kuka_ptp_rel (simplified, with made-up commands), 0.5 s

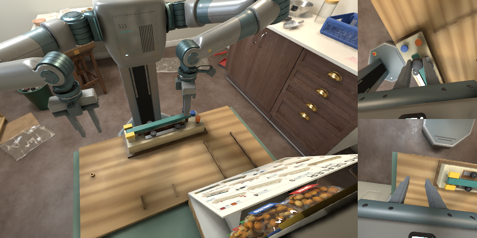R joints 87 57 -78 128 -86 99 71, 476 -279 172, 0 0 -100, 0 100 0, 46. L joints 109 30 -110 124 98 -73 -17, 477 101 147, 0 0 -100, 96 -29 0, 31. Torso joints 673. Base. Camera 982 -131 688, -63 25 -73, 36 93 0

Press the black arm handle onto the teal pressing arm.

R: PTP_REL {A1 -0.07, A2 0.01, A3 -0.03, A4 0.01, A5 -0.08, A6 -0.05, A7 -0.01}
L: PTP_REL {A1 -0.44, A2 0.21, A3 0.11, A4 0.22, A5 -0.50, A6 0.12, A7 0.24}
L: GRIP(0.0)
